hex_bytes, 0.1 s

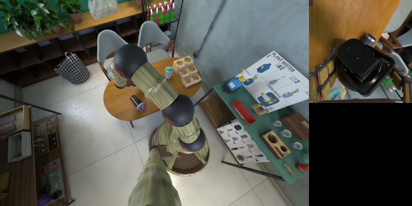R -197 836 570, 15 75 64, -66 -40 63, 96. Camera 1058, 0 93 36, 100 0 0

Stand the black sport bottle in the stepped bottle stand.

6C18207FF7F47F88CC578
